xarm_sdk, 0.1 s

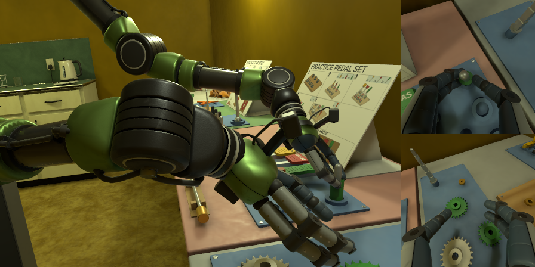R 614 -319 114, 75 -14 -65, -18 -98 0, 59, tips 0 -39 145, 12 37 146, -12 37 146. L 731 -45 50, 53 -22 -82, -38 -93 0, 13, tips 0 15 143, 12 -13 145, -12 -18 146. Base. Camera 492 -644 325, -5 97 -25, 100 3 -8
right.set_servo_cartesian([613.6, -319.4, 114.0, -180.0, -49.8, -10.5])
right.set_gripper_position(399)
right.move_thumb(0.0, -38.9, 145.5)
right.move_index(11.5, 37.5, 146.5)
right.move_middle(-11.5, 37.5, 146.4)
left.set_servo_cartesian([731.1, -45.5, 49.6, -179.9, -35.1, -22.3])
left.set_gripper_position(88)
left.move_thumb(0.0, 14.6, 142.8)
left.move_index(11.5, -13.0, 144.5)
left.move_middle(-11.5, -18.0, 146.3)
base.move(0.0, 0.0, 0.0)

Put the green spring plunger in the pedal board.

right.set_servo_cartesian([613.5, -319.6, 113.9, -180.0, -49.8, -10.5])
right.set_gripper_position(398)
right.move_thumb(0.0, -38.6, 144.9)
right.move_index(11.5, 38.2, 146.4)
right.move_middle(-11.5, 38.2, 146.4)
left.set_servo_cartesian([725.2, -34.9, 83.5, -180.0, -35.1, -22.3])
left.set_gripper_position(0)
left.move_thumb(0.0, -6.1, 133.2)
left.move_index(11.5, 2.8, 137.7)
left.move_middle(-11.5, 4.1, 137.1)
